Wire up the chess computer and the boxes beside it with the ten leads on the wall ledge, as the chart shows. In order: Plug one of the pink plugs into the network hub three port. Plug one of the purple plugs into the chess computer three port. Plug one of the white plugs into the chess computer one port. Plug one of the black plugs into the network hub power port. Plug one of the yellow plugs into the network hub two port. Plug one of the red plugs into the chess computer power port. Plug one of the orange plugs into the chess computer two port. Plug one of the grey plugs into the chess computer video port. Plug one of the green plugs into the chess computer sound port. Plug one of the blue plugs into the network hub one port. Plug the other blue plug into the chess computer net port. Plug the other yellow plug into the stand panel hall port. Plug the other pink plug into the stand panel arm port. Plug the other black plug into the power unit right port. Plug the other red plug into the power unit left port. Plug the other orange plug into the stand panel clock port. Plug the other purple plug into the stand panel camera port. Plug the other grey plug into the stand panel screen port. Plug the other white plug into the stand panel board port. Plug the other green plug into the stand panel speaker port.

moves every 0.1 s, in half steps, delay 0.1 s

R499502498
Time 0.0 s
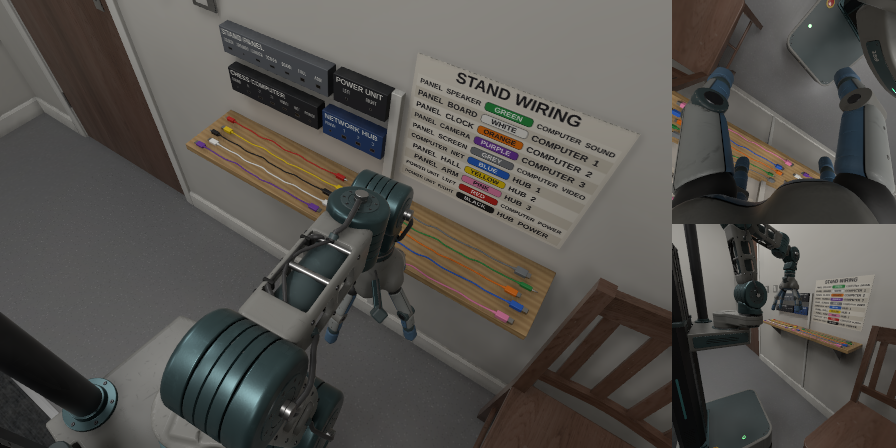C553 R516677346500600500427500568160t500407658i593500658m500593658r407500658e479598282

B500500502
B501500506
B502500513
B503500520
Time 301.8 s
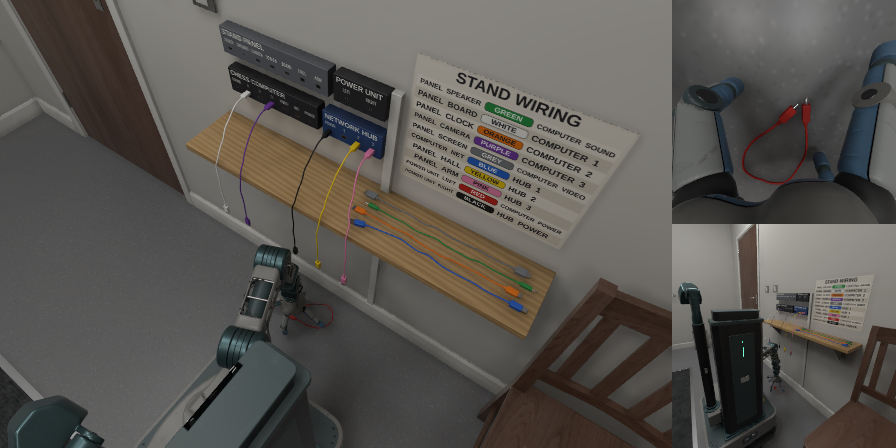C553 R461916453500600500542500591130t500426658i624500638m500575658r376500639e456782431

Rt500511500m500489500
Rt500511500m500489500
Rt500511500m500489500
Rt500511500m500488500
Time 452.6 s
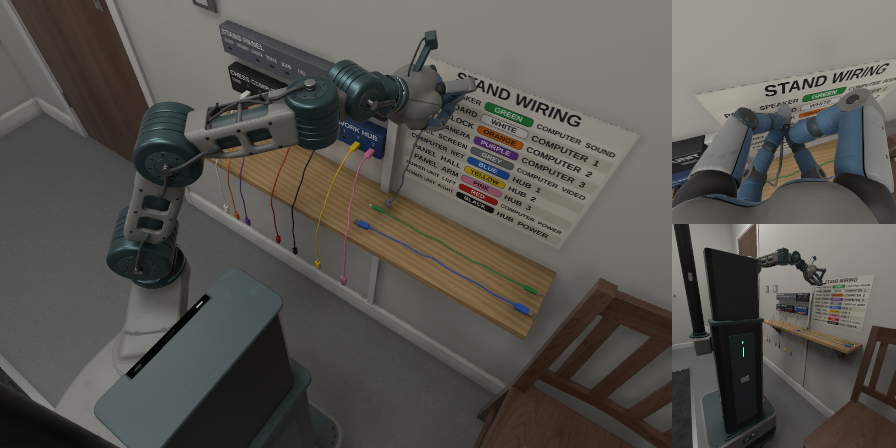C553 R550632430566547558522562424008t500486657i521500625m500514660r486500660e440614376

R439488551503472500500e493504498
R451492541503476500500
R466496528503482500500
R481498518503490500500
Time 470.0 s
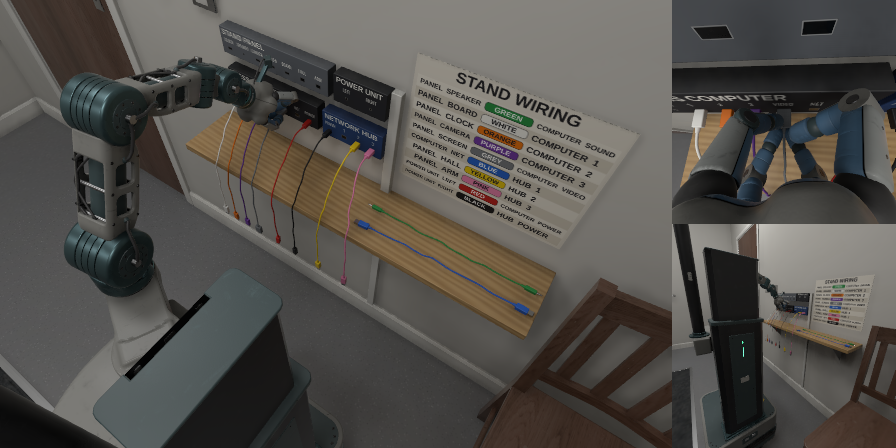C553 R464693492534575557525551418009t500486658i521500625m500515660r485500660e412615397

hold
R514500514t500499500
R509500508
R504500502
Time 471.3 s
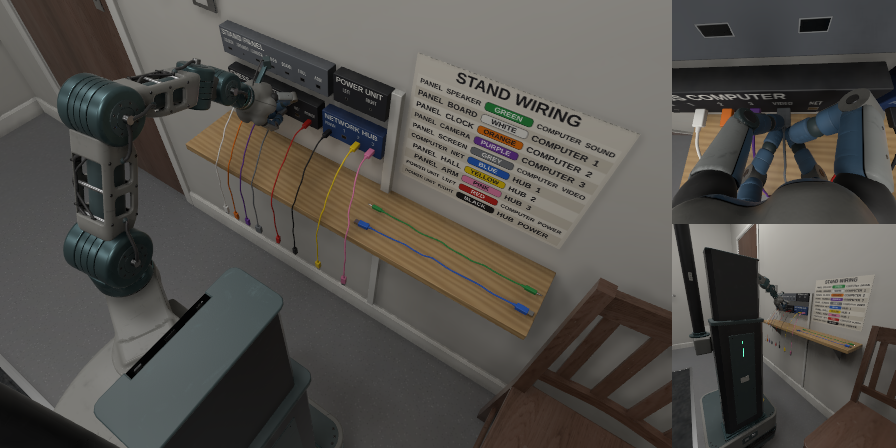C553 R464693492535574558526552419008t500487657i521500625m500514660r486500660e411614396

Rt500497502
R500500497t500496503m500506500r494500500
hold
Rt500501500m500500501r500500501
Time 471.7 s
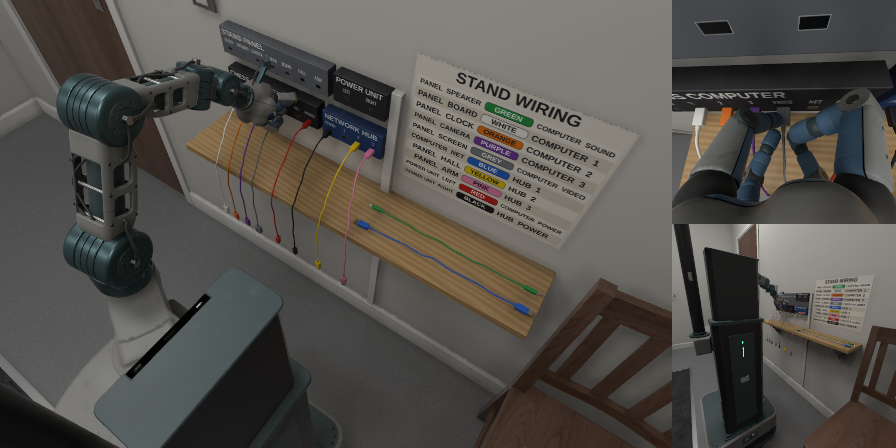C553 R464693491535574558526552419017t500484659i521500625m500520660r480500660e411614395

Rt500502498r501500500
Rt500503497m500498500r502500500
Rt500502498
hold
Rm500502499r499500499
Rt500500501m500504499r496500499
Rm500505499r495500499
Rm500502499r498500499
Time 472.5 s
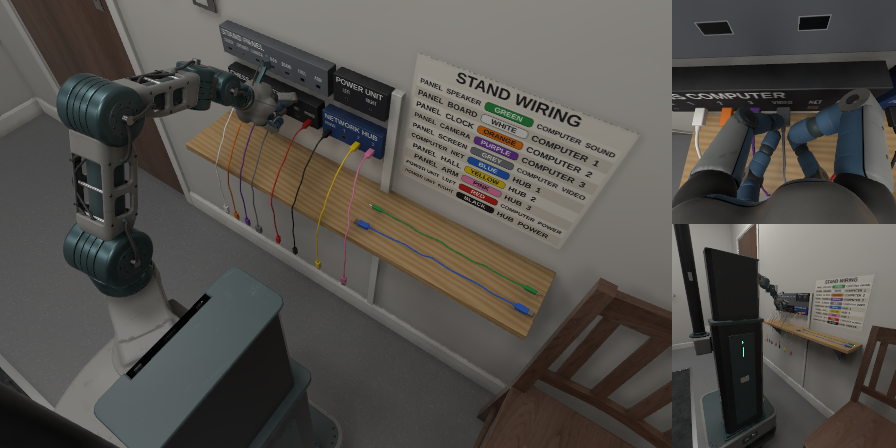C553 R464693491535574558526552419016t500487658i521500625m500522659r478500659e411614395

Rm500500499r500500499
Rm500499499
hold
Rt500499499
hold
R497498497
R492494491t500500501
R484484477
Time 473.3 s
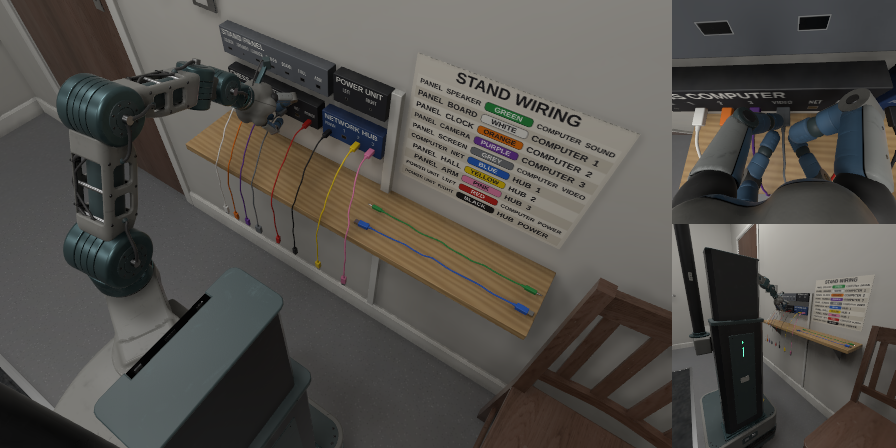C553 R463692491535574558526552419017t500486657i521500625m500522658r478500658e410614394

R478474461
R481468440503504495500
R490464422507508489500
R510466409510512487500
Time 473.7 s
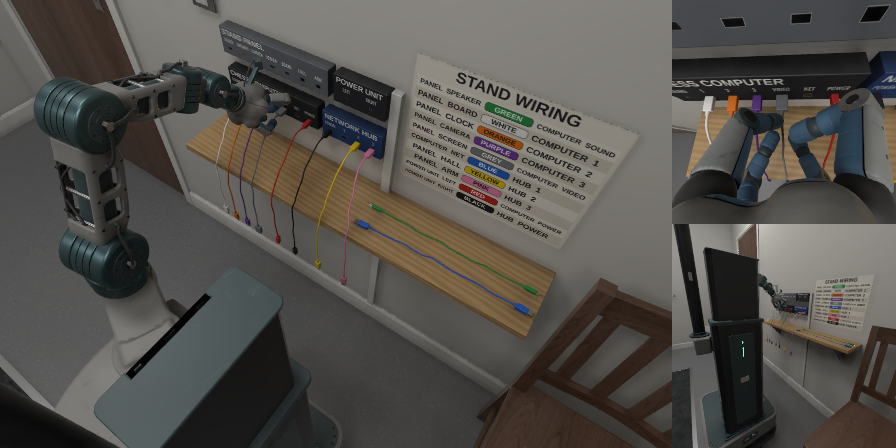C553 R460687481537571559526553419017t500486658i521500625m500522658r478500658e402609382

R536472400510516484500
R560484400508520485500
R577492405507524486500
R593500412504526492500
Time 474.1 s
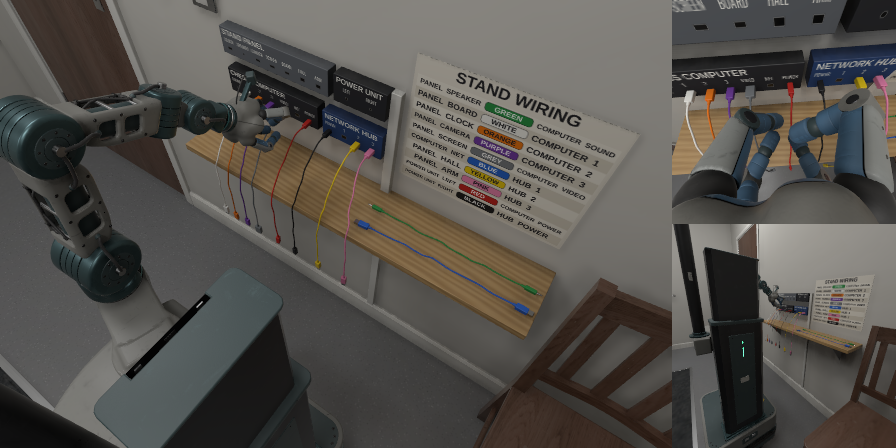C553 R468681460552562558522556420017t500486658i521500625m500522658r478500658e396607370

R600504417500526497500
R602506420497526500500
R602506420498528501500r500500499
R601506418498528501500
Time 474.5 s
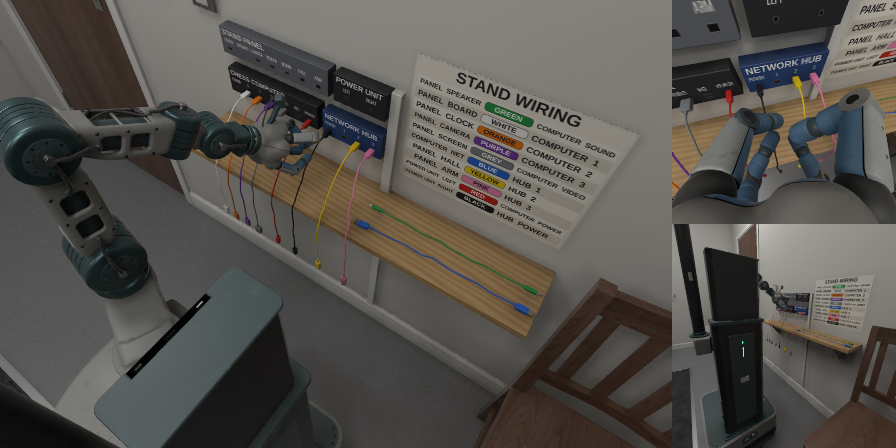C553 R487682444563561549510556418017t500486658i521500625m500522658r478500658e399607370

R601506418498526501500
R602506420500526500500
R603508424500528500500
R606512427500532500500
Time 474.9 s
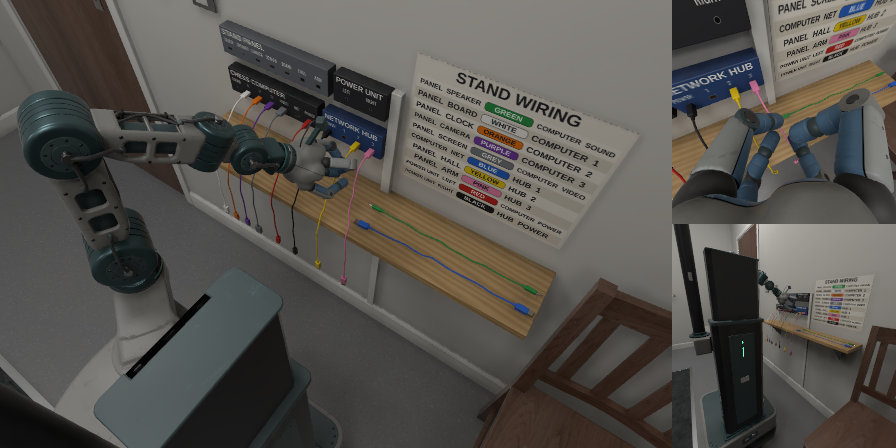C553 R512683423571561534491556418017t500486658i521500625m500522658r478500657e411607375

R607516434500536500500
R610524442499540498500
R614530449499544498500
R615534454500548500500
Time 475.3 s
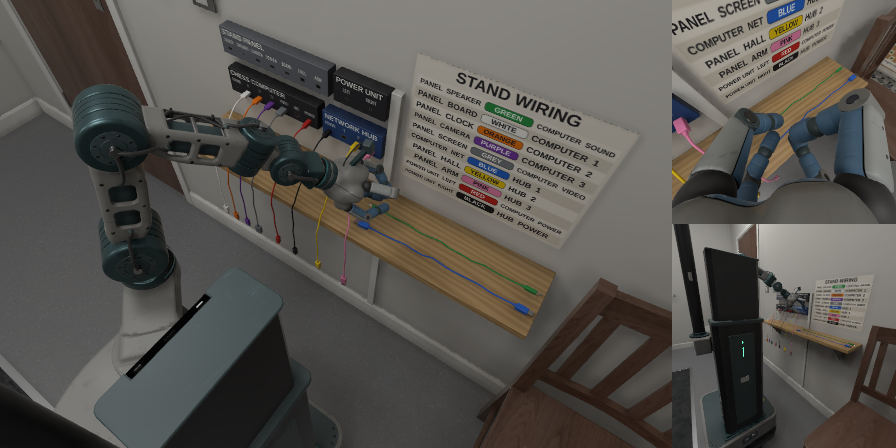C553 R535688409577562513468556423017t500486658i521500625m500522658r478500657e430611382

R615534456500550500500
R615536456499550498500
R616536458499548498500
R611538462500544497500
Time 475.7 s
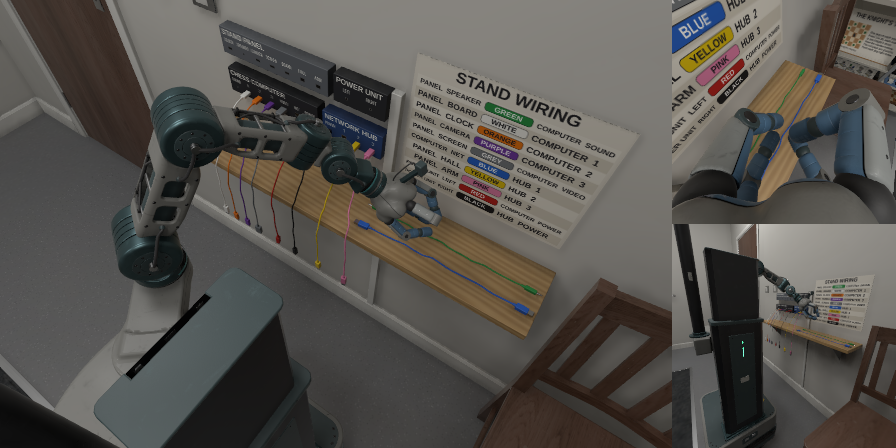C553 R557694399577562488446555437017t500486658i521500625m500522658r478500657e448618389

R605540467500540497500
R596544475499534498500
R590548482499528498500
R583552490500522497500
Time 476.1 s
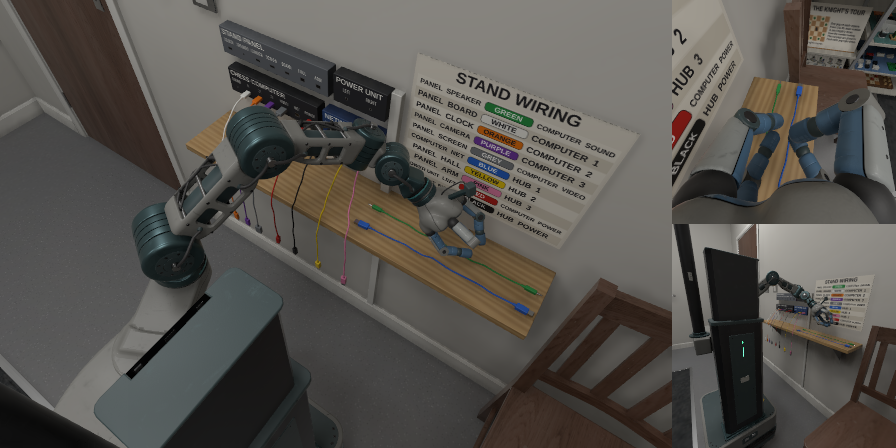C553 R580703390570562466429555456017t500486658i521500625m500522658r478500657e473634397

R579552494500520497500
R571548495499516498500
R561542496499512498500
R544530497500510497500
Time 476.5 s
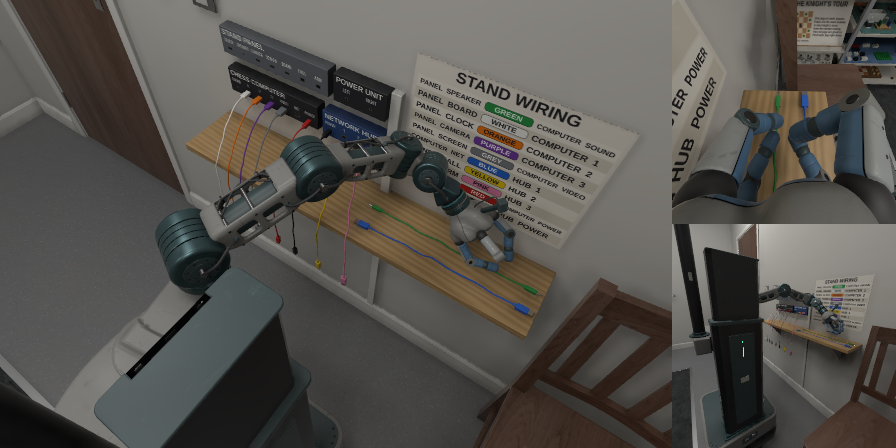C553 R598715388563562454423555468017t500486658i521500625m500522658r478500657e497659400

R528518500500506497500
R513508500
R504502502500500500500
hold
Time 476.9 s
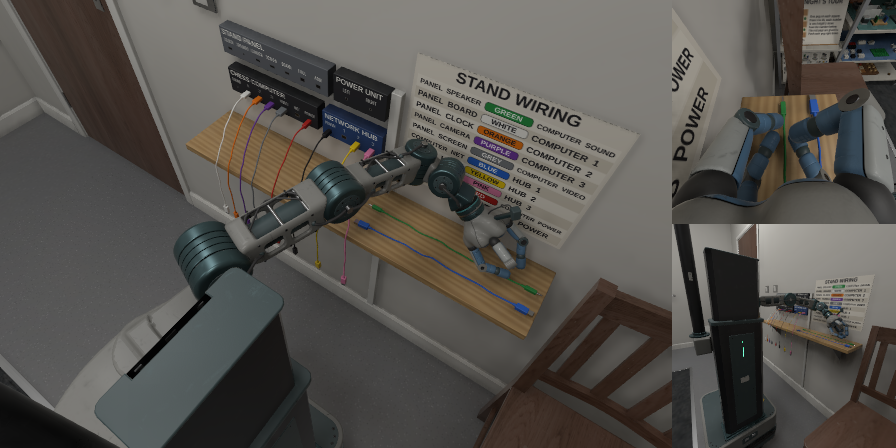C553 R603719387562562452422556471017t500486658i521500625m500522658r478500657e502667398

hold
hold
R500500500
hold
hold
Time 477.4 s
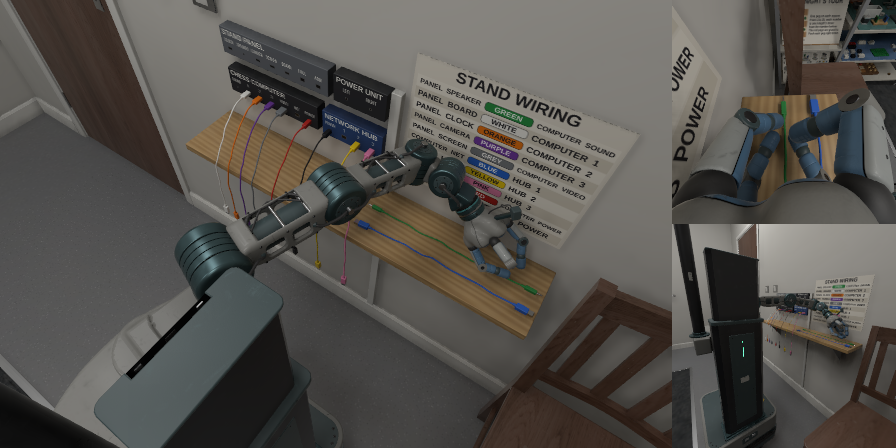C553 R603719387562562452422556471017t500486658i521500625m500522658r478500657e502668398

hold
R509500492499496498500
R521504482497494497500
R537506469498490494500
R547512463498486494500
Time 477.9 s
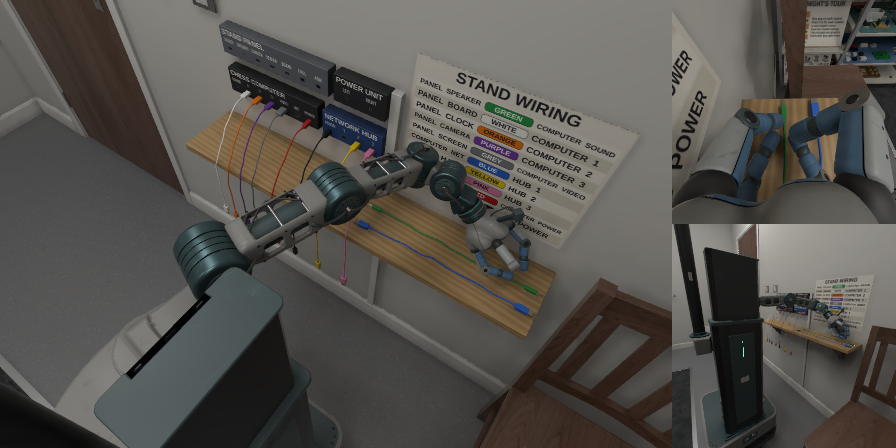C553 R606719385564561452423556469017t500486658i521500625m500522658r478500657e503667397

R540516469499488496500
R526522481497492497500
R515522490
R507518496
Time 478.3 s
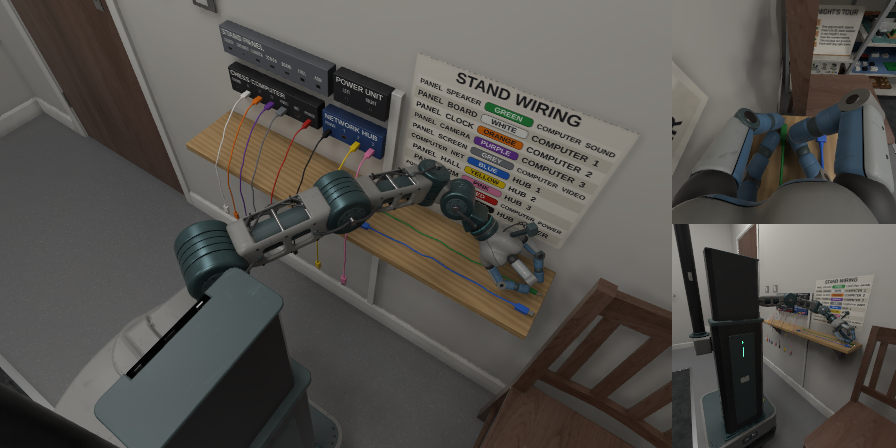C553 R614723379569557456428558462017t500486658i521500625m500522658r478500657e506669392

R503514500
R501508502
Rm500501500r499500501
R500504500500498500500m500503500r498500501
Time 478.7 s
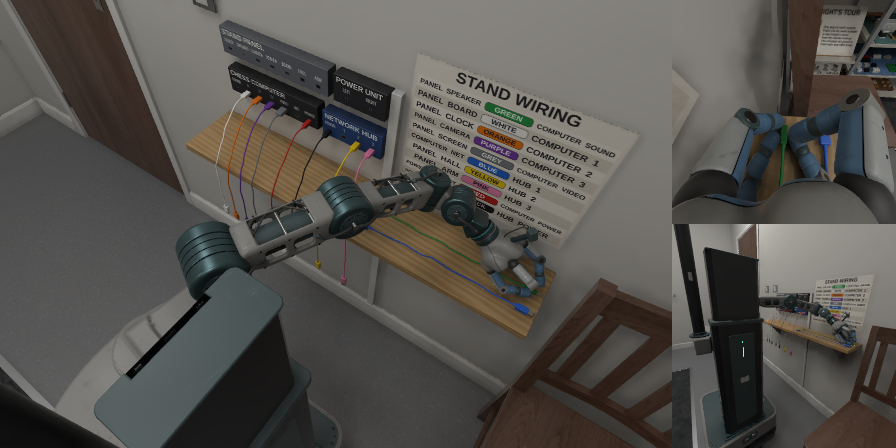C553 R615725379570557456428558461016t500486658i521500625m500521657r479500657e506671392

Rm500504500r497500502
Rm500506500r495500502
Rm500494500r506500500
Rr506500500
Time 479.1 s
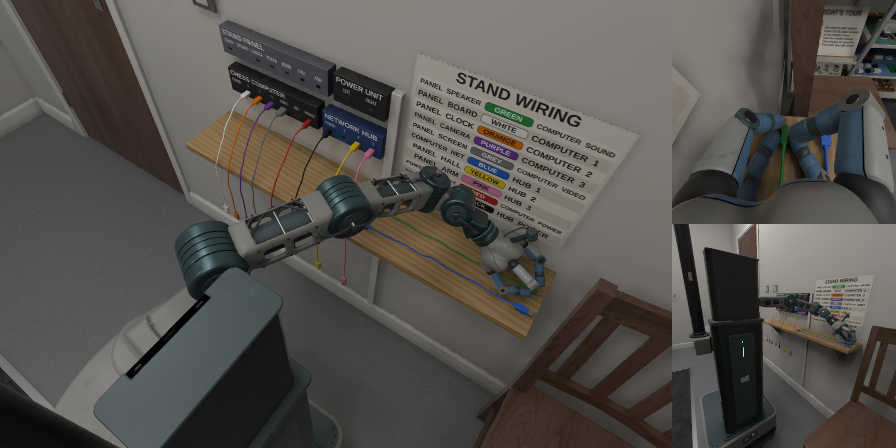C553 R615725379570557457429558461017t500486658i521500625m500522656r479500657e506670392

hold
Rm499499501r501501501
Rm499499500r501501500
Rm499499500r501501500
Rm499499500r501501500
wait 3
R500498500
R499490498
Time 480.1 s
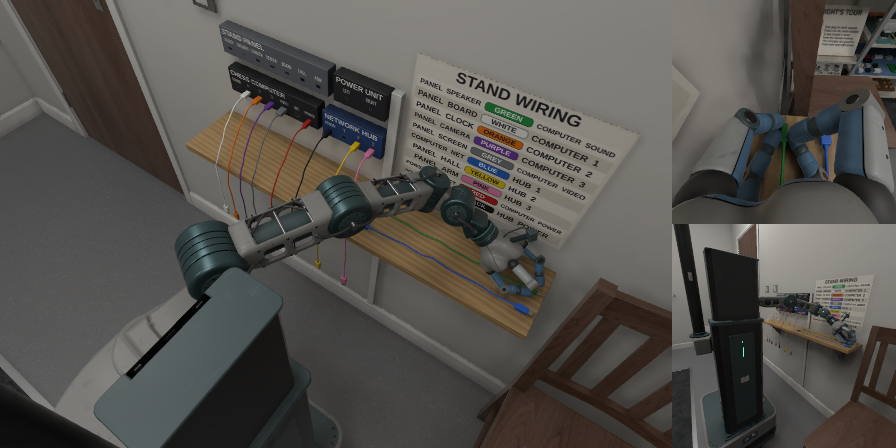C553 R615725379570557457429558461013t500486658i521500625m500518658r482500659e506670392

R496480495500502500500
R492472491500504500500r503500500
R484478477500508500500
R474486462500512500500r504500499
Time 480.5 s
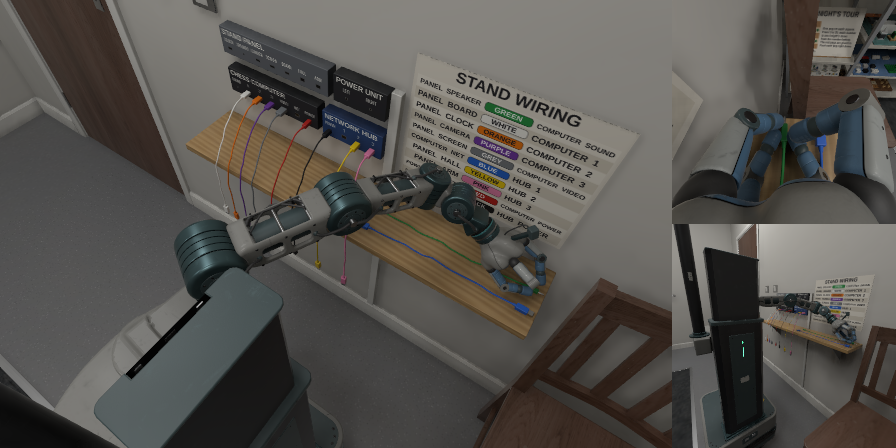C553 R614722378569557456428558462014t500486658i521500625m500519659r482500659e505667392

R467494457500514500500r505500499
R468500459500514500500
R477508470500510500500
R486512483500506500500
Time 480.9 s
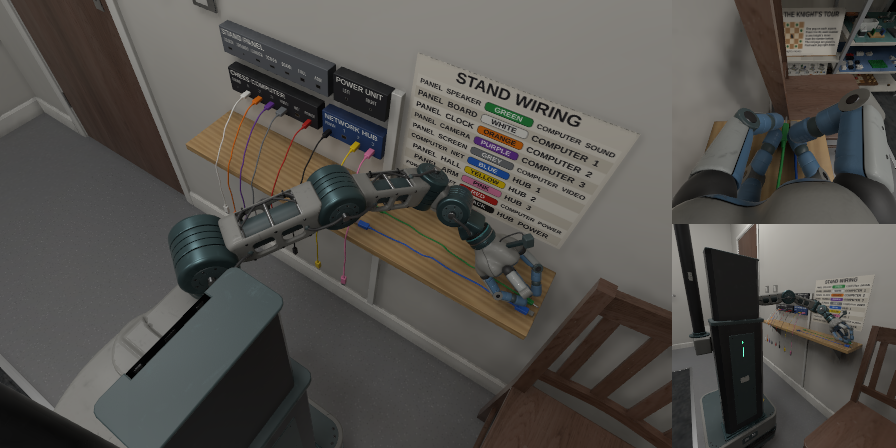C553 R607721368565557450425558469015t500486658i521500625m500520659r483500660e501662391

R495512494
R499508498
hold
R499504498
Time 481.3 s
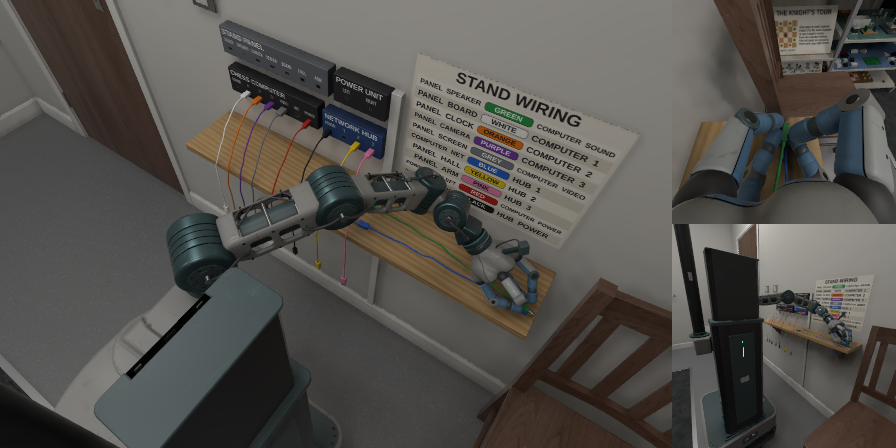C553 R606722367564557448424558471014t500486658i521500625m500519659r484500660e501663391

hold
hold
Rm500506499r494500500
hold
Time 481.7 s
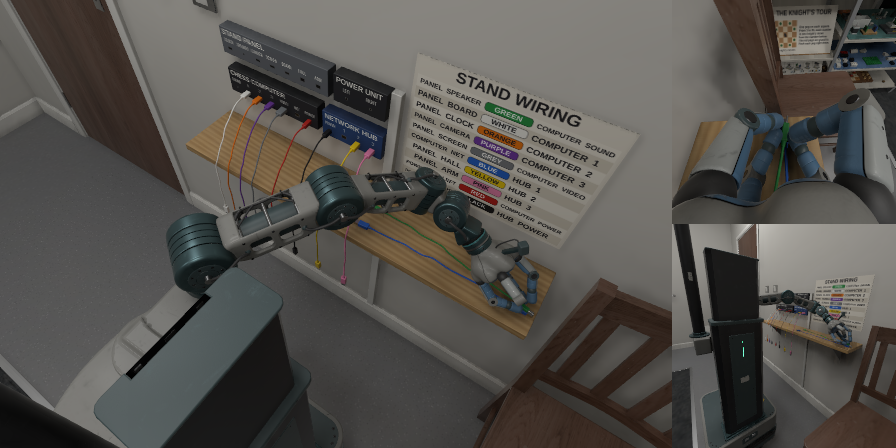C553 R606723367564557448424558471014t500486658i521500625m500519659r484500660e501663391

Rm500506499r494500500
Rm500505499
Rm500500499r500500501
Rm500497500r501500499
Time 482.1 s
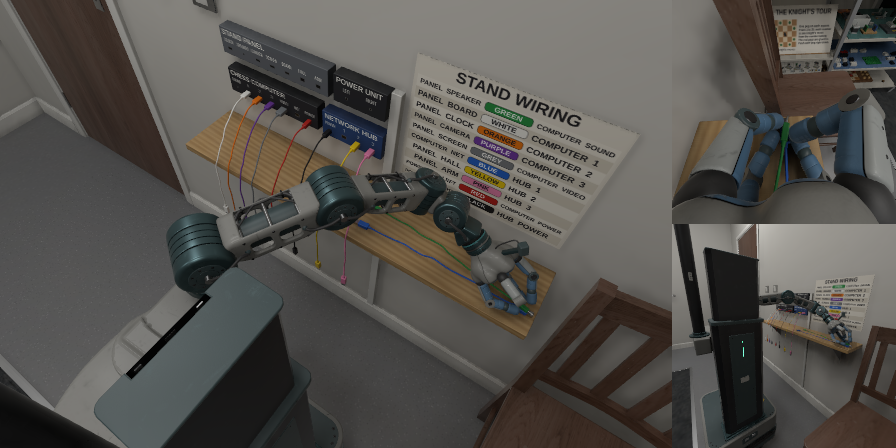C553 R606723367564557448424558471020t500486658i521500625m500525657r478500660e501663391

Rr501500498
Rr499500498
Rm500498500r499500499
Rm500499500
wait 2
R498500504501504502500
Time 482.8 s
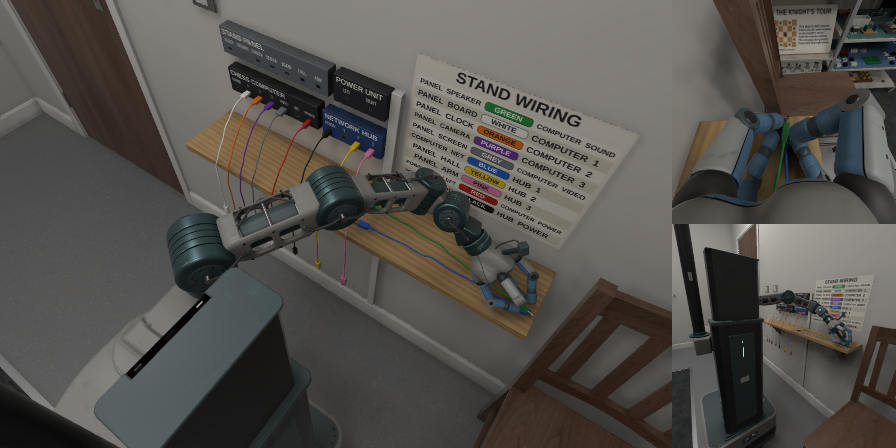C553 R606723367564557448424558471017t500486658i521500625m500522657r478500658e501663391

R495502507501510502500
R492504512503514503500
R489506512503516503500
R492506509503514503500
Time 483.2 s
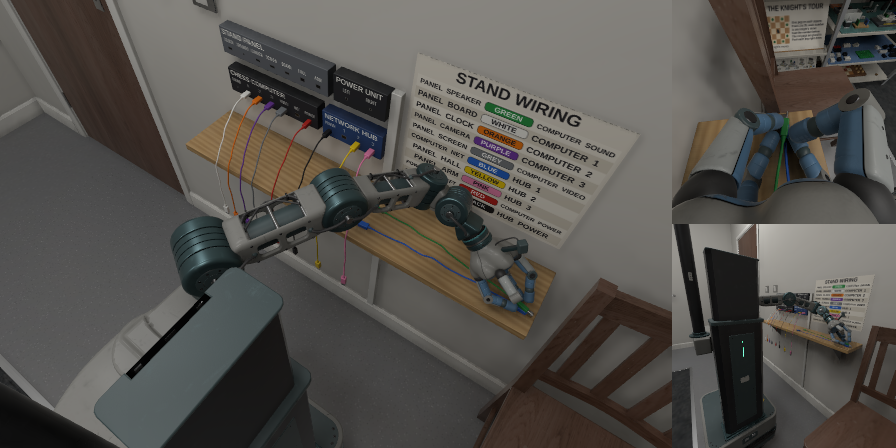C553 R604724369558559444421557479017t500486658i521500625m500522657r478500658e504668393

R494506505501508502500r500500499
R496504501500504500500
hold
hold
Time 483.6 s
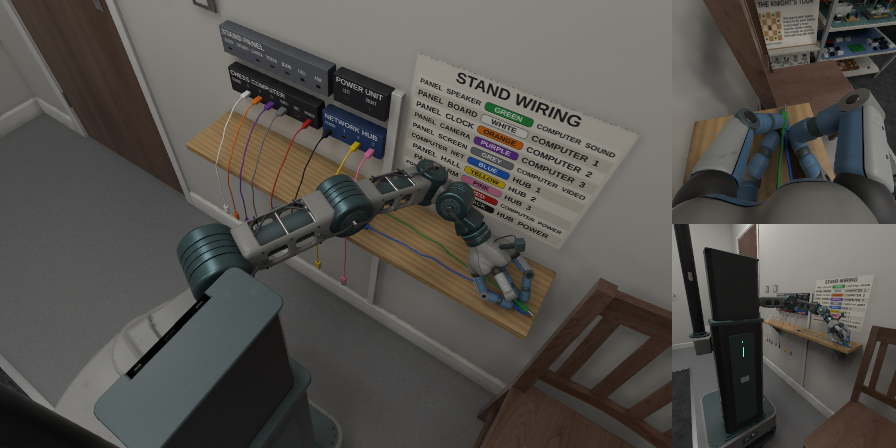C553 R603725370555560442420557482017t500486658i521500625m500522657r478500657e506671393

hold
Rm500494500r506500500
hold
Rm500494500r506500500
Rm500494500r506500500
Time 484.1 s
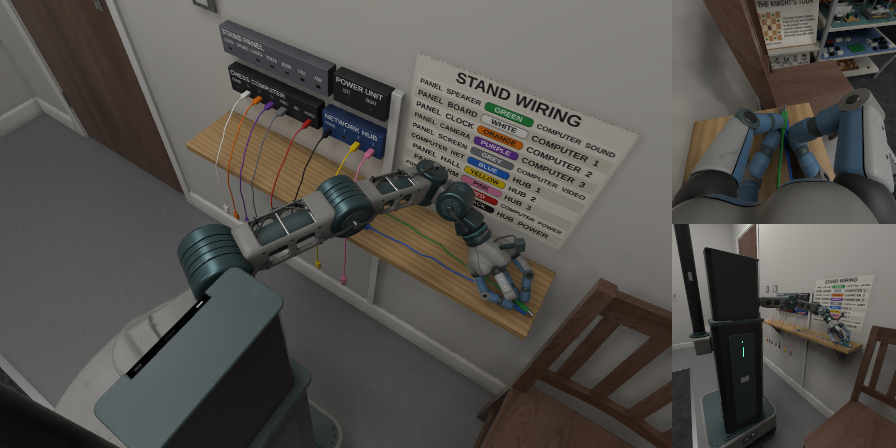C553 R603725370555560442420557482013t500486658i521500625m500518657r483500657e506671393

Rm500494500r506500500
Rm500494500r506500500
Rm500494500r506500500
Rm500492498r508500498
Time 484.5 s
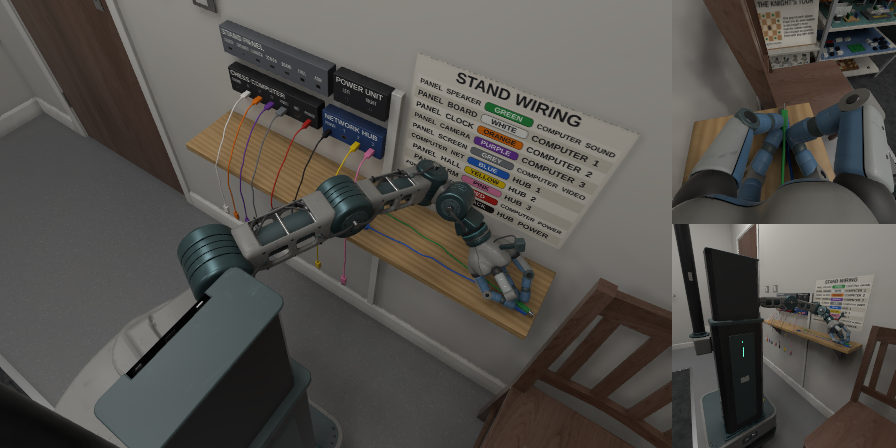C553 R603725370555560442420557482010t500486658i521500625m500515659r485500659e506671393

hold
Rm500492497r508500497
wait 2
R500486500500494500500
R500468500500488500500
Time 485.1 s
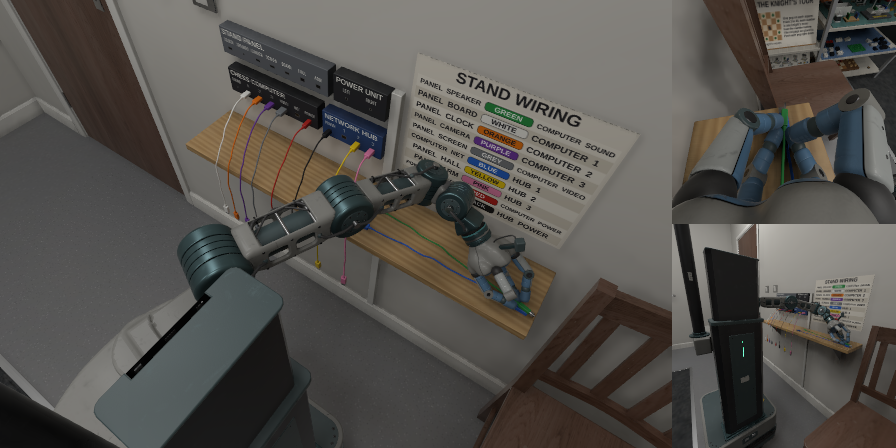C553 R603724370555560442420557482009t500486658i521500625m500514660r486500660e505669393

R493442504499480498500
R490424506499472498500e443400491
R482402513497464497500e426384481
R477388516499458496500e416386471
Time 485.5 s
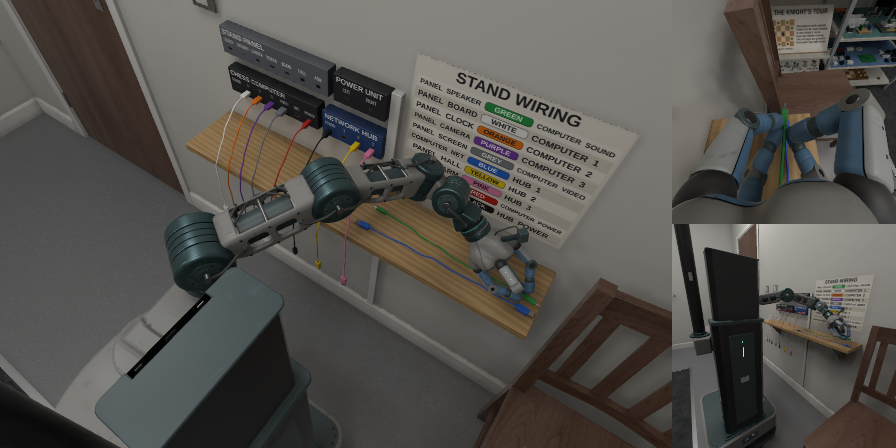C553 R602714371563559450423557470009t500486658i521500625m500514660r486500660e497656393

R470384523499458496500
R465386527500458497500
R460390533499458498500
R455392537499460498500
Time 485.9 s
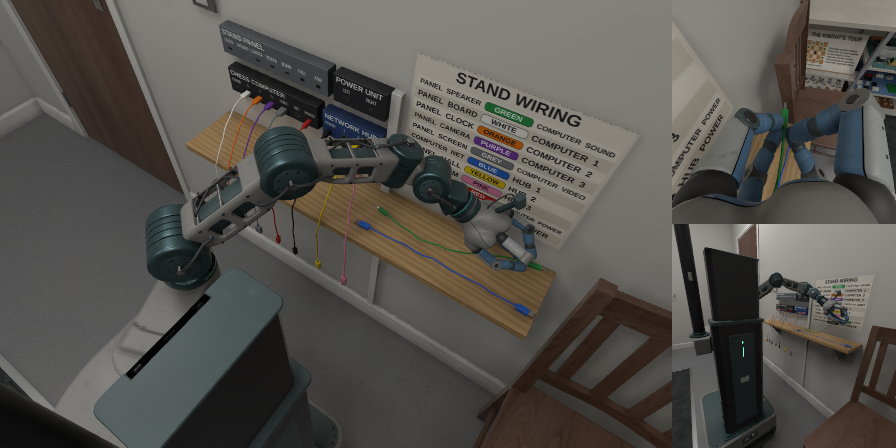C553 R596687377579556474440559445009t500486658i521500625m500514660r486500660e474630385

R451398544500462497500
R449402548500462497500
R446406553500460497500
R442412556500460497500
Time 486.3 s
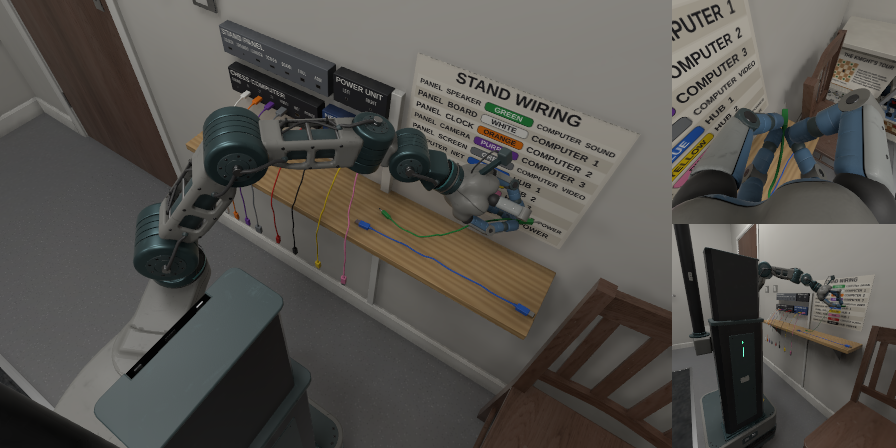C553 R586667387584554494457559432009t500486658i521500625m500514660r486500660e461620381

R438418560500460497500
R435424562502460499500
R433430566503460497500
R430436569503460497500
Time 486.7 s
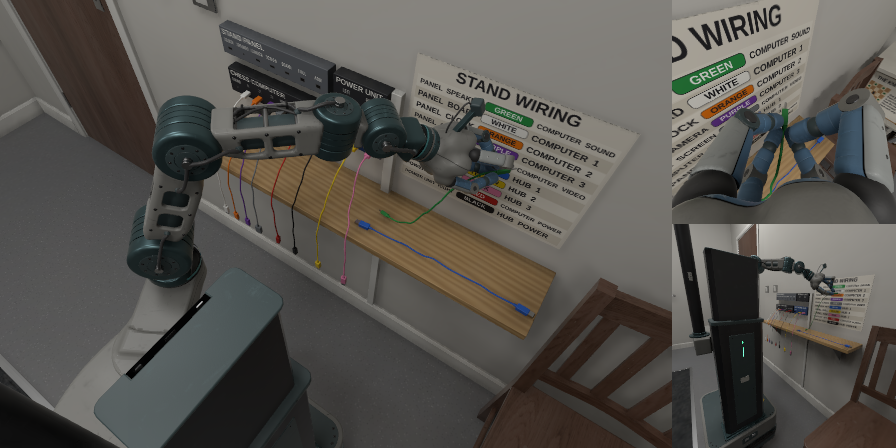C553 R571647402583551522484561422009t500486658i521500625m500514660r486500660e444612377

R428442573502460499500
R427448574502460499500
R428456576503460497500
R428464573503460497500
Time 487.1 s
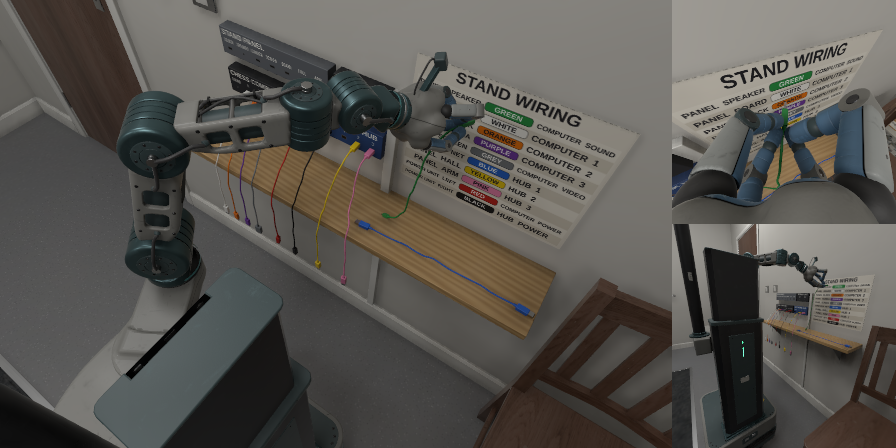C553 R555635419574548546509562422009t500486658i521500625m500514660r486500660e436609375

R431472571502462499500
R437480565503464500500
R448488556503468500500
R459492545503474500500
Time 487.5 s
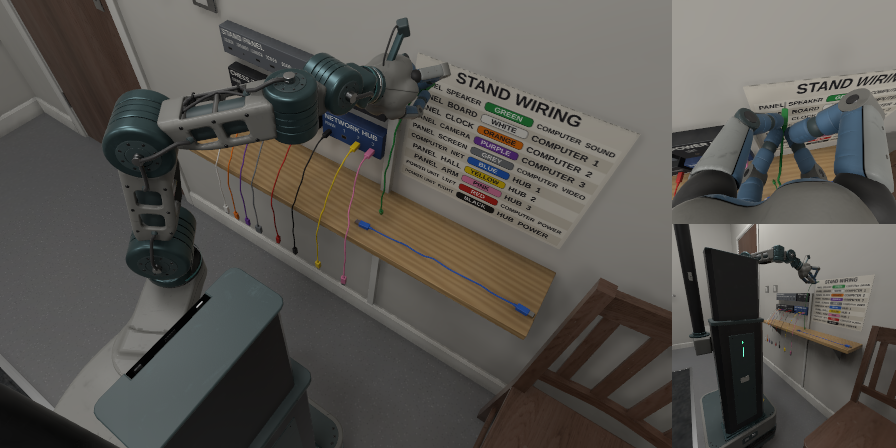C553 R539629434560546565530562428009t500486658i521500625m500514660r486500660e435608375

R473496533503482500500
R483494520502488499500
R492480506500494500500
R495464497
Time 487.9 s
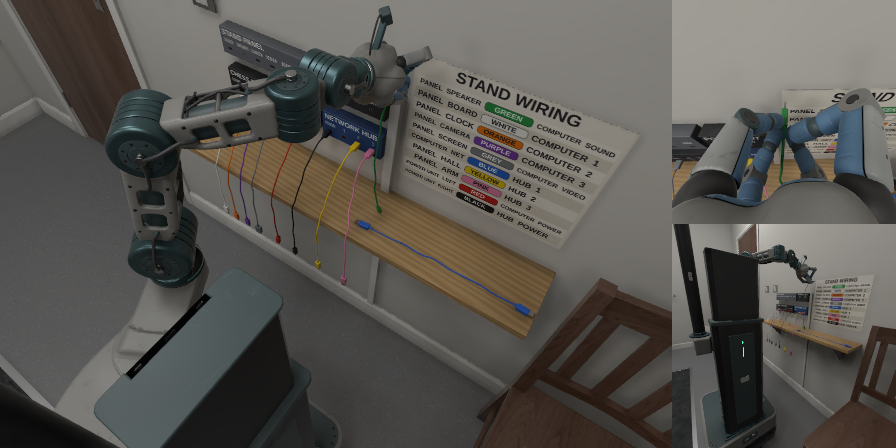C553 R533628441552545572539563432009t500486658i521500625m500514660r486500660e436609375

R487466482
R479474468
R469484453
R464494447
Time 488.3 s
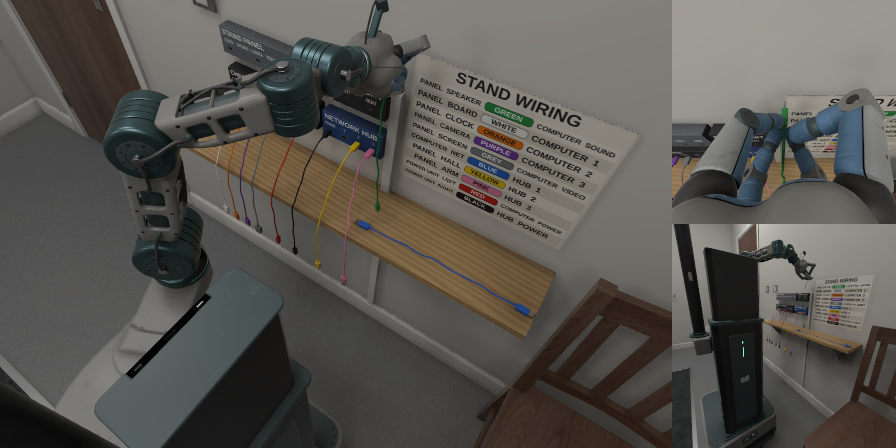C553 R530621436552545572539563432009t500486658i521500625m500514660r486500660e433608373

R459500445
R457502445
R451502450
R443500457
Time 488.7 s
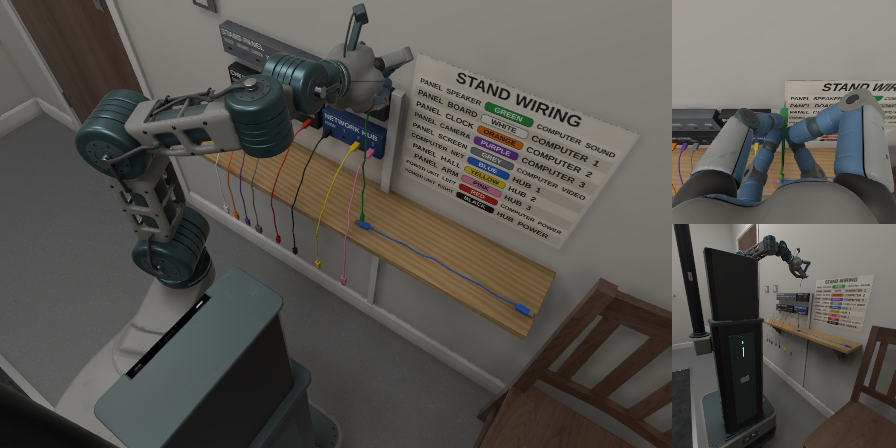C553 R521621424552545572539563433009t500486658i521500625m500514660r486500660e425607374

R438500466
R434502474e456502510
R429506481e442500502
R417510488e425498498
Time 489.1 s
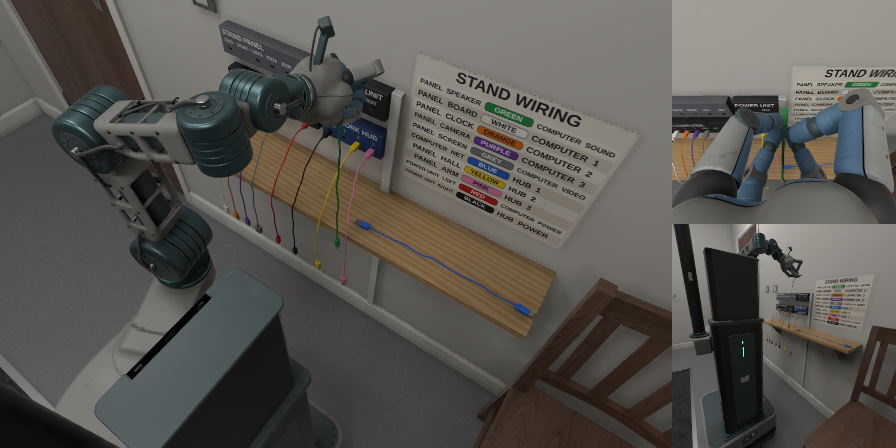C553 R507621418552545572539563433009t500486658i521500625m500514660r486500660e414608376

R414518504e407500494
R415528526497500503500e392502486
R414536546e385506484
R410542557497500503500e385514487
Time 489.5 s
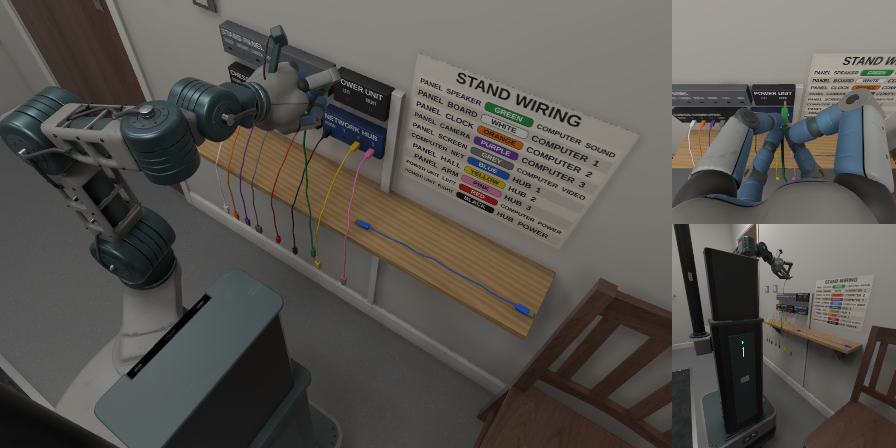C553 R489626421551546572539563433009t500486658i521500625m500514660r486500660e392608375

R405548567497500503500e386524478
R400548571496500501500
R399546569496500501500e418528402
R403544565497500503500e462514365
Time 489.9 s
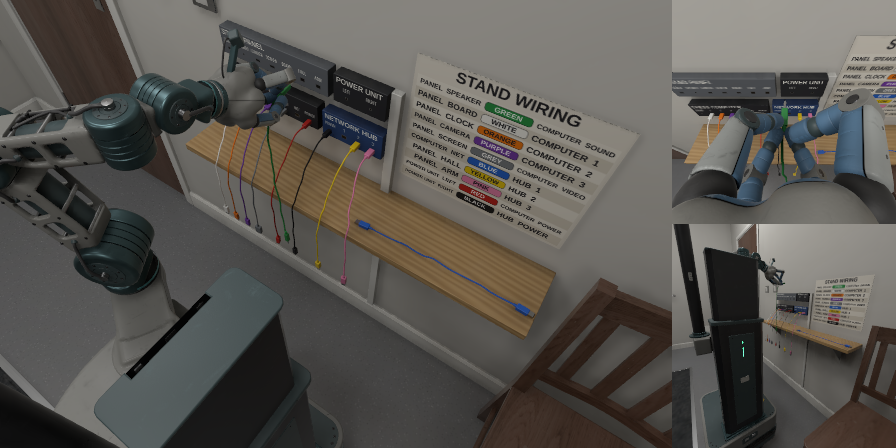C553 R469636435551548572538562432009t500486658i521500625m500514660r486500660e371614364

R402544564497500503500
R400546568497502503500
R397546570496502501500
R394546573
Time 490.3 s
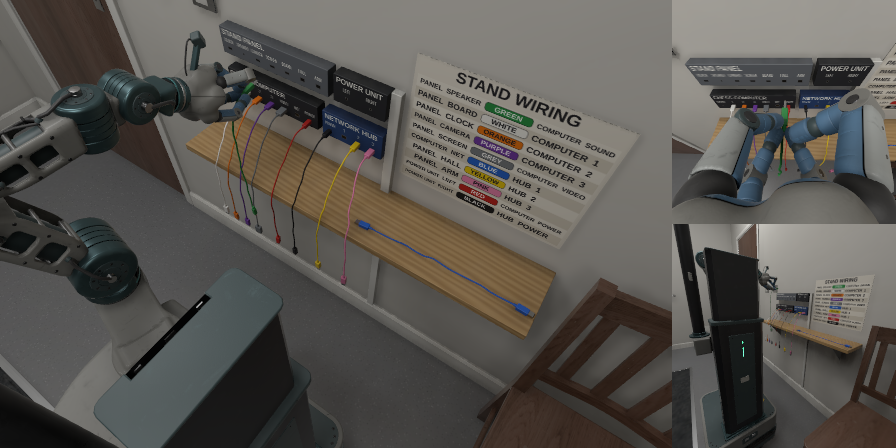C553 R451644448549550571537562431009t500486658i521500625m500514660r486500660e374612345

R394548573497500500500
R398548572496500501500
R406548568
R414548562498500501500
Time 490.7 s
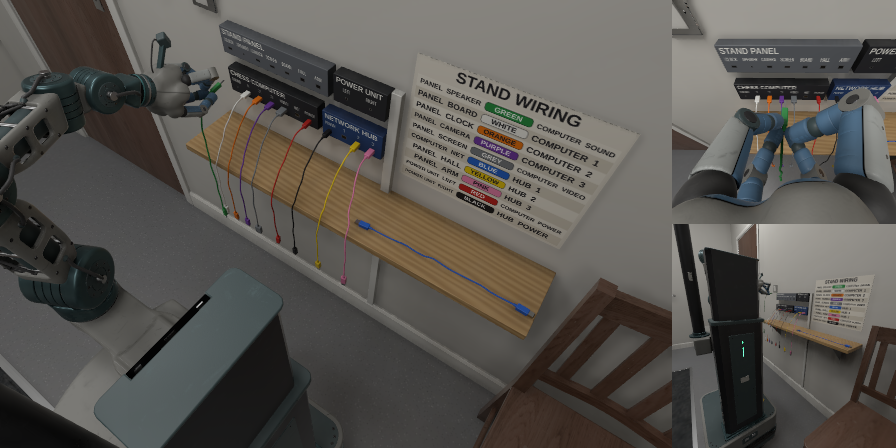C553 R427656465549553570537560429009t500486658i521500625m500514660r486500660e382607353

R423546554498498501500
R435546549498498501500
R450548549498500501500
R464548554497500503500
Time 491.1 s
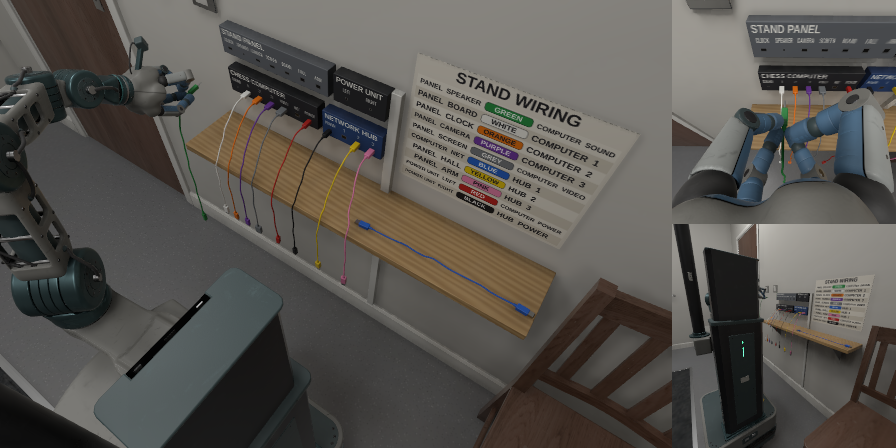C553 R411666477548554569536559428009t500486658i521500625m500514660r486500660e379609368

R481548558497498503500
R498548559
R512546558498498501500
R519546554497498503500
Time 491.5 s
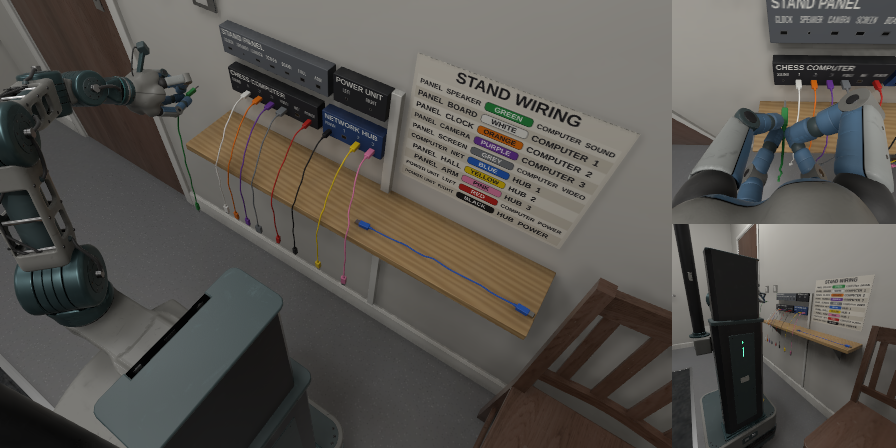C553 R408676489547556568536558427009t500486658i521500625m500514660r486500660e378613382

R525546549
R528548547498498501500
R532544544498498501500
R536538543
